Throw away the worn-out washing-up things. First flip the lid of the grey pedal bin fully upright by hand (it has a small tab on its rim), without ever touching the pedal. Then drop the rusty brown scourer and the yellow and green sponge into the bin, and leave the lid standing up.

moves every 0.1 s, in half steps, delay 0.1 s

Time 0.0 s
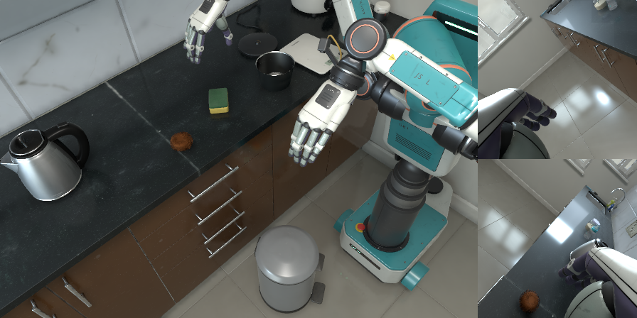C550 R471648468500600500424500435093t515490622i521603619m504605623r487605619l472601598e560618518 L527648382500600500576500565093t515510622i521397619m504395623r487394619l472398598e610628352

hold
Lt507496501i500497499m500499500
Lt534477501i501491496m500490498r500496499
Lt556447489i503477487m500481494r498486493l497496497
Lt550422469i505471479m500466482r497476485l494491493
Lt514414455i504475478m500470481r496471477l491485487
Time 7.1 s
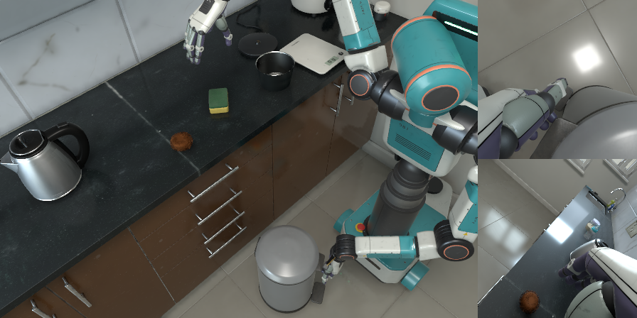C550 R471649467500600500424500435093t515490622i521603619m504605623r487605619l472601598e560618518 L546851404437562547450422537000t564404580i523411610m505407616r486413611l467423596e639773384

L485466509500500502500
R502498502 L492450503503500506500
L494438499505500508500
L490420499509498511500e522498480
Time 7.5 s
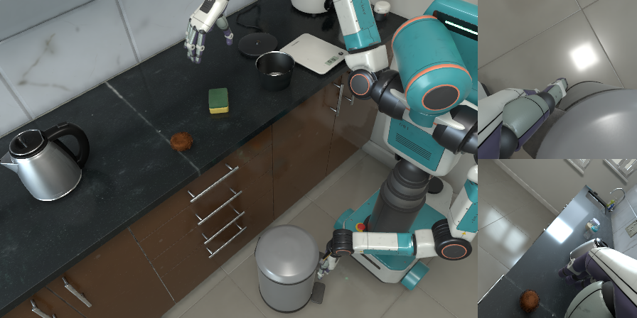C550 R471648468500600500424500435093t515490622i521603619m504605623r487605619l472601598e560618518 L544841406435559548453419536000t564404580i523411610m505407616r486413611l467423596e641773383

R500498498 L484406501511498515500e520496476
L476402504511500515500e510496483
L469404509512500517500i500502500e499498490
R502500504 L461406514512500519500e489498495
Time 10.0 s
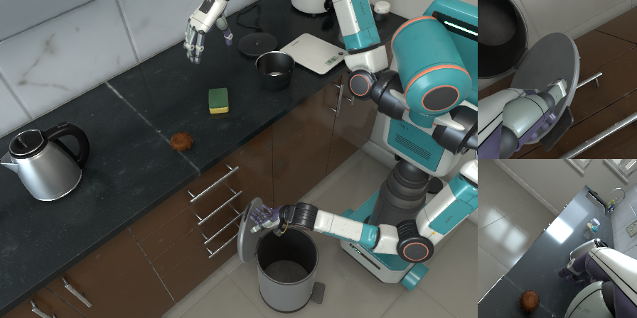C550 R471648468500600500424500435093t515490622i521603619m504605623r487605619l472601598e560619518 L488779423418497557503400498000t564404580i523412609m505407616r486413611l467423596e607762378

hold
hold
hold
L524498494
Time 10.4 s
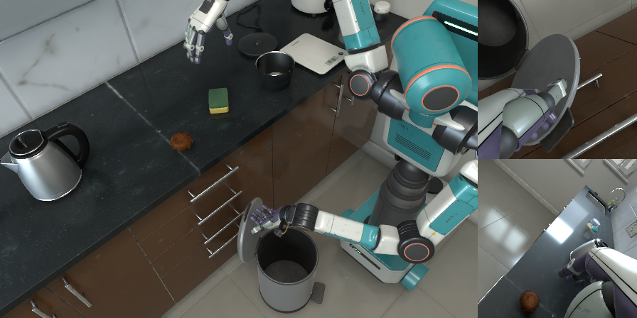C550 R471648468500600500424500435093t515490622i521603619m504605623r487605619l472601598e560619518 L489779423418497557503400498000t564404580i523412609m505407616r486413611l467423596e608762378

L551498483
L576500473
L591500465e589518460
L599500461e597516459
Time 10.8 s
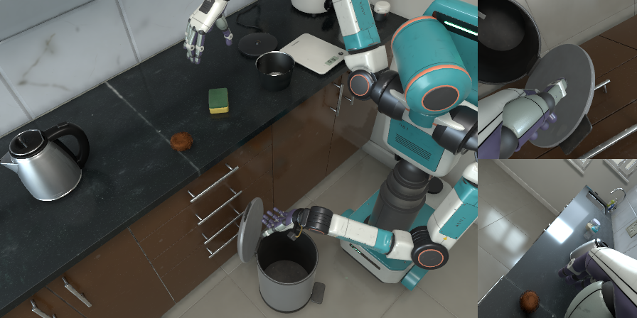C550 R471648468500600500424500435093t515490622i521603619m504605623r487605619l472601598e560618518 L504779417418497557502400499000t564404580i523412609m505407616r486413611l467423596e622766372

L601498460e605520486
L603496458e610522512
L602496456e608510500
L600498454e606494474
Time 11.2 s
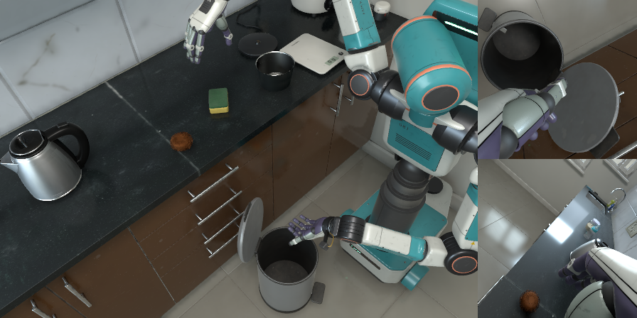C550 R471648468500600500424500435093t515490622i521603619m504605623r487605619l472601598e560618518 L526779408418497557502400499000t564404580i523412609m505407616r486413611l467423596e646769370

L598496455e605480462
L600496454e607468460
L600496454e609458460
L600496454e607446458
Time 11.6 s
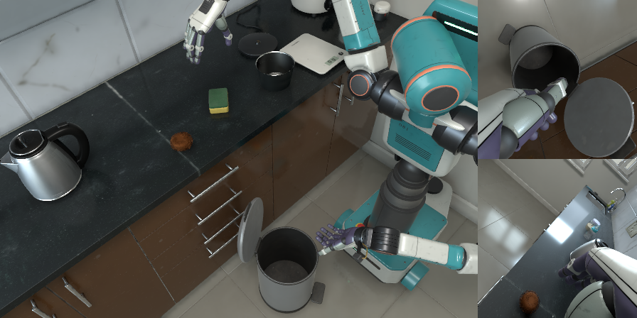C550 R471648468500600500424500435093t515490622i521603619m504605623r487605619l472601598e560618518 L546778399418497557502400498000t564404580i523412609m505407616r486413611l467423596e663765364

R502498502 L598496455e605434458
R500500498 L594496455e599424459
R498500496 L588496458
L569496467
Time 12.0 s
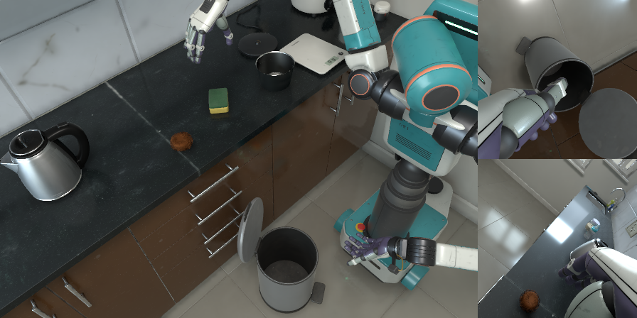C550 R471648468500600500424500435093t515490622i521603619m504605623r487605619l472601598e560618518 L569777388418497557502400498000t564404580i523412609m505407616r486413611l467423596e690747353

L546498478
R500500500 L523498490
hold
R502500502
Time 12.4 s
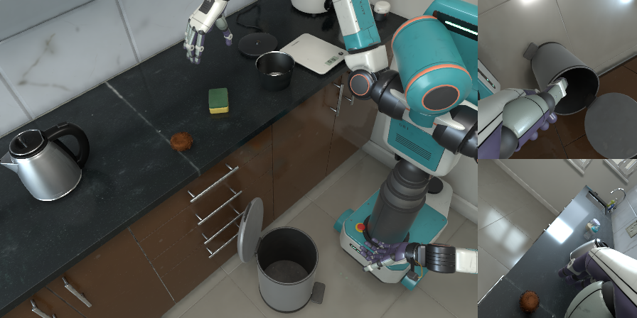C550 R471648467500600500424500435093t515490622i521603619m504605623r487605619l472601598e560618518 L576777385418497557503400498000t564404580i523412609m505407616r486413611l467423596e696740350

hold
hold
hold
hold
L500502502
